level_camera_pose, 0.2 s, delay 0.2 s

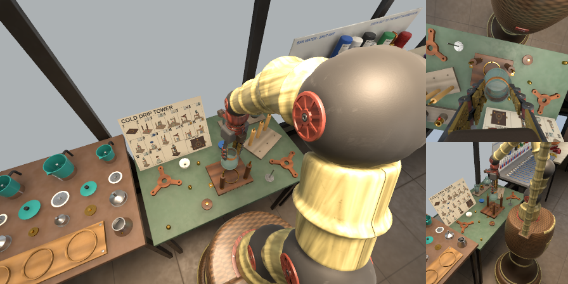R 75 691 432, -1 100 -1, -80 -1 -61, 51. Base. Head -23 55. Camera 962, 0 82 57, 100 0 0
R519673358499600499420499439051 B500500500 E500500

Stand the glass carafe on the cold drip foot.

R523699361500600500417500444045
